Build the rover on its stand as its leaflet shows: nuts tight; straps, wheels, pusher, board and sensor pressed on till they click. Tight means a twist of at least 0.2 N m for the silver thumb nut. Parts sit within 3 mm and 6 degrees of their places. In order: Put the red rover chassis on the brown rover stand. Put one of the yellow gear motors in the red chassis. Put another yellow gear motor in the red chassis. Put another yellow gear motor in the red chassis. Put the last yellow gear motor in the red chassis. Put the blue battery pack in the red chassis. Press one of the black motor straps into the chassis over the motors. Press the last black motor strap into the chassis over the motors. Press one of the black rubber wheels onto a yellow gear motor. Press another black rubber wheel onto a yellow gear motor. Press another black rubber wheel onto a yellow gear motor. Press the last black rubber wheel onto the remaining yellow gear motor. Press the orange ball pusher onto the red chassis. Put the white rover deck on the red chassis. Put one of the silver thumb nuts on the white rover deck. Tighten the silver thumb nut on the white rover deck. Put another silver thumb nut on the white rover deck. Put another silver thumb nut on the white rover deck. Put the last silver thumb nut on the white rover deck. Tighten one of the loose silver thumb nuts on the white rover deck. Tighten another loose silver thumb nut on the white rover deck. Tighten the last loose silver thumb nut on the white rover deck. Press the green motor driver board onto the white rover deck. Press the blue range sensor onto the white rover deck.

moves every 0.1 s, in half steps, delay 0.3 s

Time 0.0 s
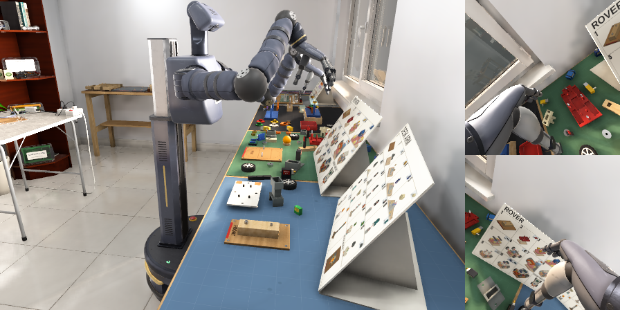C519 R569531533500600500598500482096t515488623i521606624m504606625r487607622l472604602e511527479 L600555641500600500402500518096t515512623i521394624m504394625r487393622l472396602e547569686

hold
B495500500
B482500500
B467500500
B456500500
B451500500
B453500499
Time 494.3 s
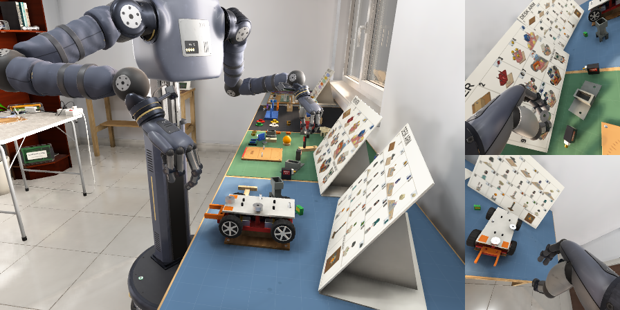C519 R470568408500600500586500449036t515521624i524572625m506572625r490540566l479540559e371514438 L574583559499600500448500585017t514472625i524441626m506440625r490458556l478458551e502550627

L476498420499508502500
L475498419499508502500
L475498419500508500500t501489497i498507497m500504498r500499500
L476498420498508499500
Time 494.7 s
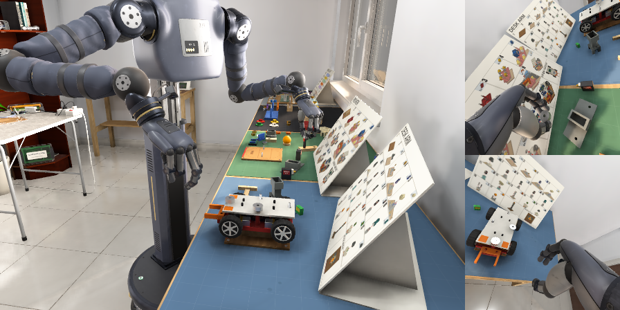C519 R470568408500600500586500449036t515521624i524572625m506572625r490540566l479540559e371514438 L569583541499600500453500588016t514472625i524441626m506440625r490458556l478458551e508555617

L476498420498508499500
L476498420499508502500m500504499e516524435
L476498420499508502500e514520431
L475498419500508500500e513516433
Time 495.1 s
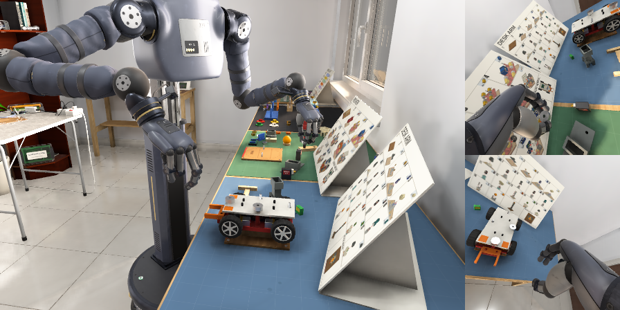C519 R470568408500600500586500449036t515521624i524572625m506572625r490540566l479540559e371514438 L563582523499600499459500591017t514472625i524441625m506439625r490457556l478458551e513560606

L475498419500508500500e512512435
L476498420498508499500e510510434
L476498420498508499500e519504439
L475498419499508502500e534498448
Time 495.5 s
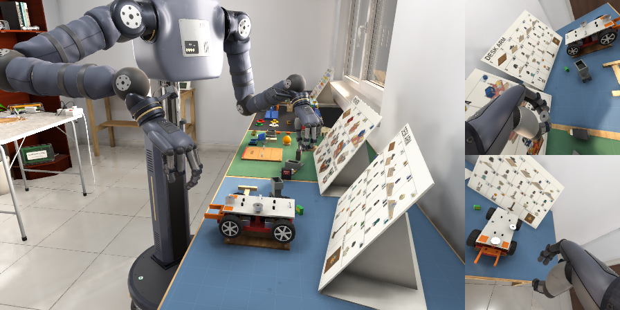C519 R470568408500600500586500449036t515521624i524572625m506572625r490540566l479540559e371514438 L558582505498600500465500594017t514472624i524441625m506439625r490457556l478458551e516564590

L476498420499508502500e540492450
L476498420500508500500t501486497i498508498m500506498e540490450
L476498420498508499500t501485496m500507497e538488446
L476496420497508501500t501484496i498509497e540484447
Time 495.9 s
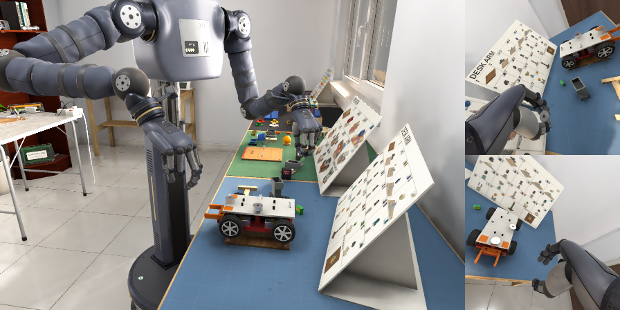C519 R470568408500600500586500449036t515521624i524572625m506572625r490540566l479540559e371514438 L553582490498600500470500595017t514472624i524441625m506439625r490457556l478458551e520564581

L475496419499508502500e545476446
L476498420499508502500e548470445
L476498420497508501500e544468443
L475498422498508499500e541466441
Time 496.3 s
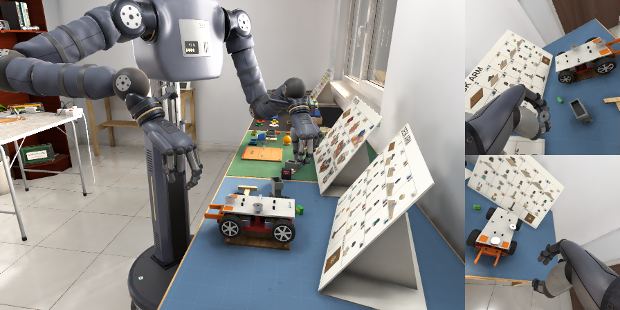C519 R470568408500600500586500449036t515521624i524572625m506572625r490540566l479540559e371514438 L547581470498600500476500597017t513472624i524441626m506439625r490457556l478458551e531560565

L475498422500508500500e537462436
L476498420499508502500e519464432
L477498418497508501500e496470430
L475498419497508501500
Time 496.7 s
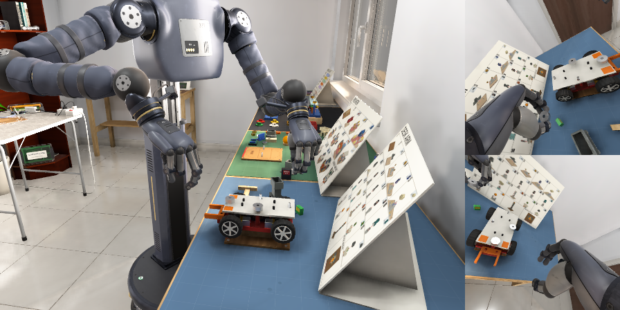C519 R470568408500600500586500449036t515521624i524572625m506572625r490540566l479540559e371514438 L542581452498600500483500598017t513472625i524442626m506439625r490457556l478458551e540552551

L474498421499508502500
L475504426499508502500e485464432
L483520447e498468454
L493532470498502499500e503480476
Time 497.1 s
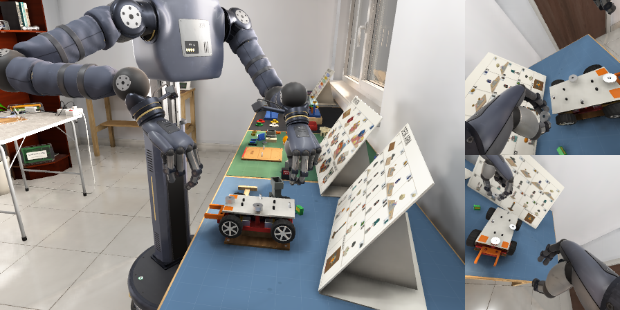C519 R470568407500600500586500449036t515521624i524572625m506572625r490540566l479540559e371514438 L537581436498600500488500599016t513472625i524442626m506439625r490457556l478458551e539547539

L497524489e501492491
L499508497e501498498
Lt503486497i499507498
Lt503489497i499506498m500505498
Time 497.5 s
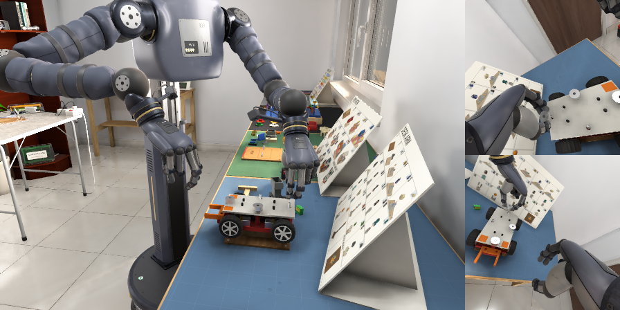C519 R470568407500600500586500449036t515521624i524572625m506572625r490540566l479540559e371514438 L533585424498600500492499600016t513472625i524442626m506439625r490457556l478458551e538540528

Lt503488497
hold
Lt501488497
hold
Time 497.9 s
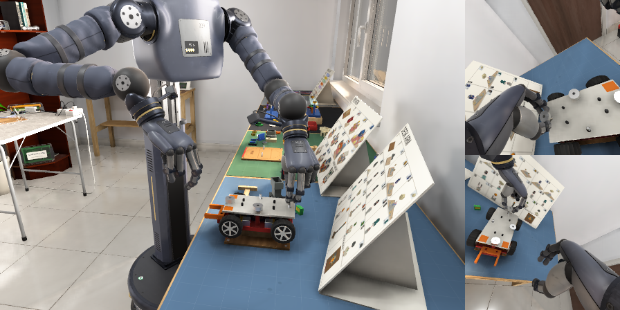C519 R470568408500600500586500449036t515521624i524572625m506572625r490540566l479540559e371514438 L533586424498600500492500600017t514472625i524441626m506439625r490457556l478458551e538540528

hold
L497508501
L497516501e504498505
L497518501497500501500e508496502
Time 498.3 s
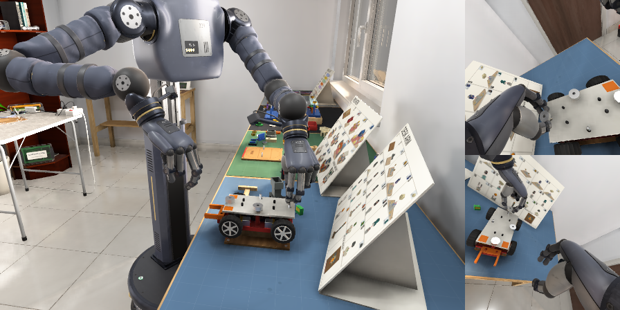C519 R470568408500600500586500449036t515521624i524572625m506572625r490540566l479540559e371514438 L533586424497600500492500600017t514472625i524441626m506439625r490457556l478458551e538540528

L502516501e508496502
hold
L502502501
hold
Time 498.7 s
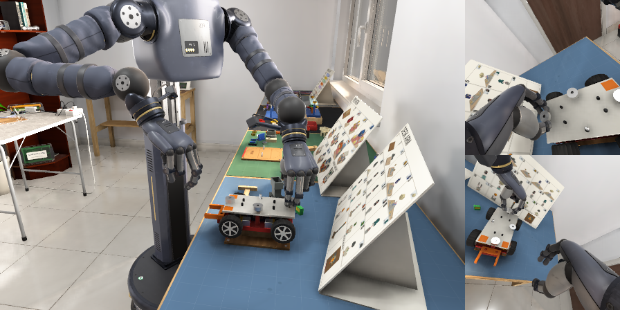C519 R470568407500600500586500449036t515521624i524572625m506572625r490540566l479540559e371514438 L533589424497600499492501600017t514472625i524441626m506439625r490457556l478458551e538539528

hold
Lt501487497i499507498
hold
Lt501486496m500506497
Lt502485496i498508497
Lt502484496i498509497m499507497
Lt501489497i498507498m499505498
Lt501491498i499505499m500504499
Lt500497499i499502499m501501499
Lt500501500i500499500m501499500
Lt500502500i500498500m500498500
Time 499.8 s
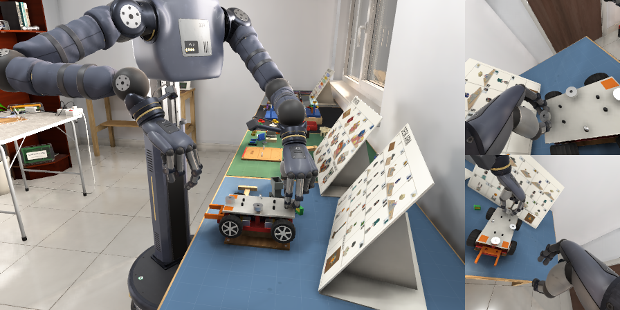C519 R470568408500600500586500449036t515521624i524572625m506572625r490540566l479540559e371514438 L533590424497600498492501600019t514473625i525440626m507438625r490457556l478458551e539539529

Lt500503500i500497500m500497500
Lt500504500i500496500m500496500
Lt500507500i499487499m500491500r500502503l500502504
Lt501504500i499489499m500492500r500501503l500501503
Lr500502506l501502506
Li500498500r500501504l500500503
Ll500500503
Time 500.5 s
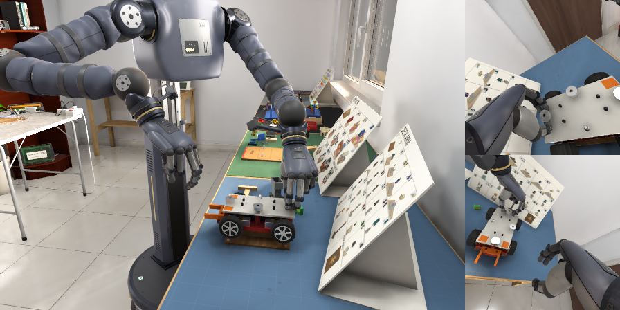C519 R470568408500600500586500449036t515521624i524572625m506572625r490540566l479540559e371514438 L533590424497600499492501600029t514478625i525434626m507433625r490457557l478459551e539539529

Li500501500r500500502l500500502
L500498500r500500502
L500488500r500500502
L500476500r500500502l501500501
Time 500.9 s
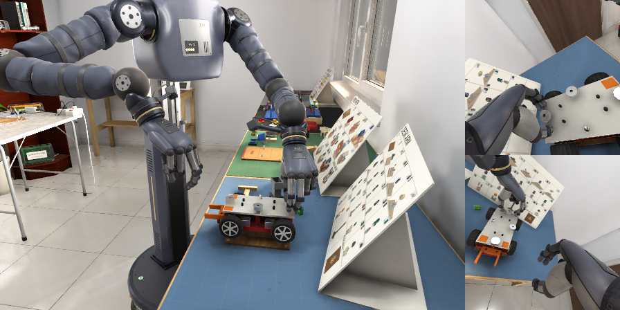C519 R470568407500600500586500449036t515521624i524572625m506572625r490540566l479540559e371514438 L533590424497600498492501600038t515480625i524427625m507428625r490459563l478460557e539539529

L500472500
L500476500
L500484500r500501501l500501501
hold
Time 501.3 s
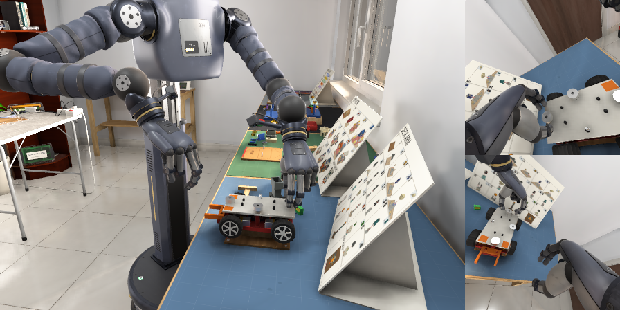C519 R470568407500600500586500449036t515521624i524572625m506572625r490540566l479540559e371514438 L533587424497600498492501600037t515480625i524427625m507428625r490459565l479460559e539539529

hold
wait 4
L504488517i500499500m500499500
L511476535501502498500
L521480562
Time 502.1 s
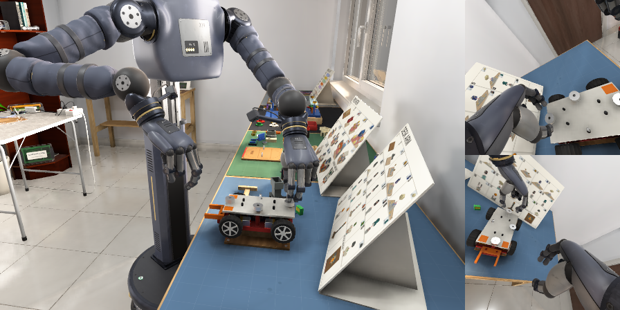C519 R470568407500600500586500449036t515521624i524572625m506572625r490540566l479540559e371514438 L533584424497600498492501600037t515480625i524427625m507428625r490460566l479461560e540538528

L526492584500502500500
L529500595502504501500
L529500595503504499500
L528500592
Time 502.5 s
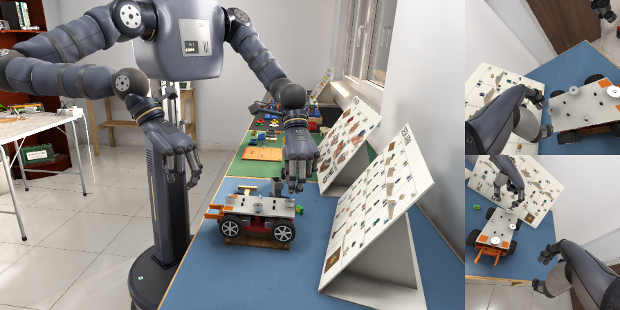C519 R470568407500600500586500449036t515521624i524572625m506572625r490540566l479540559e371514438 L535580431498600499493501600038t515480625i524426625m507427625r490460566l479461560e545540535

L528500592503502499500
L527500594503504499500e533494591
L529500595500504500500e532488593
L528502592500504500500
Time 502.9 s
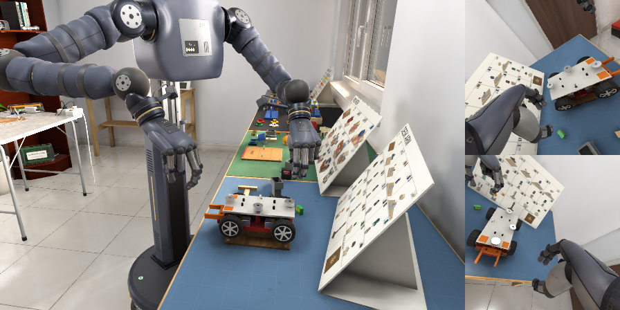C519 R470568408500600500586500449036t515521624i524572625m506572625r490540566l479540559e371514438 L541580452499600499494501600038t515480625i524426625m507427625r490460566l479461560e553544555

L528500588
L522500572503502499500
L515500552
L508500526
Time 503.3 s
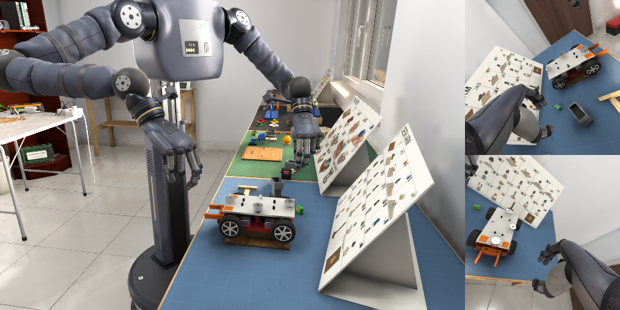C519 R470568408500600500586500449036t515521624i524572625m506572625r490540566l479540559e371514438 L548580472500600499497501600038t515480625i524426625m507427625r490460566l479461560e559542575

hold
L500500500
hold
hold
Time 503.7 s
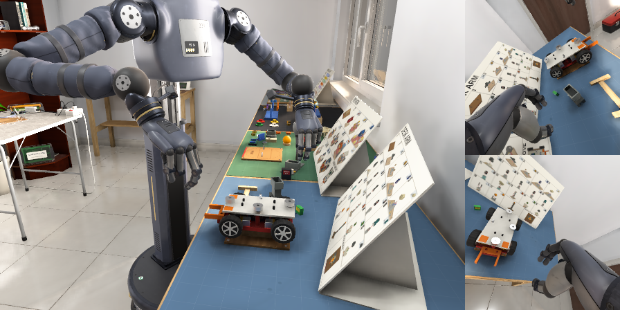C519 R470568408500600500586500449036t515521624i524572625m506572625r490540566l479540559e371514438 L551580484500600500498500600038t515480625i524426625m507427625r490460566l479461560e561539587

Le479522499
Le455544496
Le444554492
Le439554488
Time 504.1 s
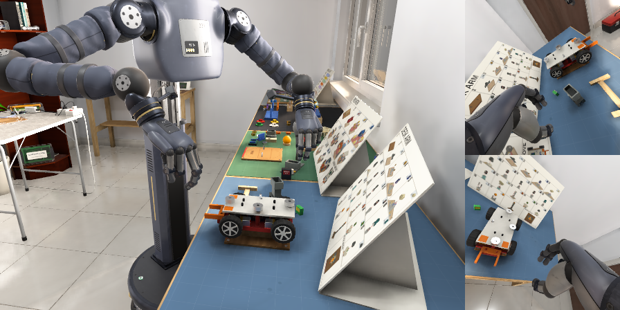C519 R470568408500600500586500449036t515521624i524572625m506572625r490540566l479540559e371514438 L551580484500600500498500600038t515480625i524426625m507427625r490460566l479461560e561539587

Le435550484
Le432546477
Le430544473
Le428540468
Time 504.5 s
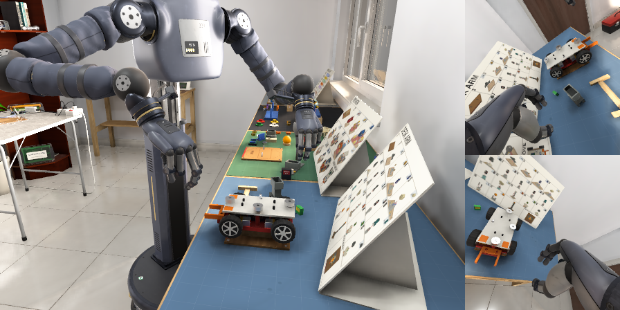C519 R470568408500600500586500449036t515521624i524572625m506572625r490540566l479540559e371514438 L551580484500600500498500600038t515480625i524426625m507427625r490460566l479461560e550549585

Le434532466
hold
L500500500e488506493
Le497502498
